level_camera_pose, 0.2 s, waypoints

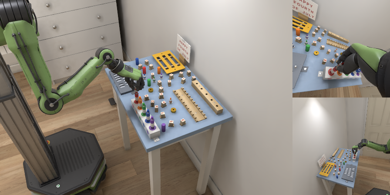R -85 796 912, 5 100 0, 100 -5 -3, 5, tips 15 37 124, 24 56 126, 6 58 125, -10 42 56. Base. Camera 927, -3 69 73, 100 4 0
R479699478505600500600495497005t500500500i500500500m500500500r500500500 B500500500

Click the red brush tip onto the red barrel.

R479700478505600500600495498000t502516494i498492497m500492497r500499500
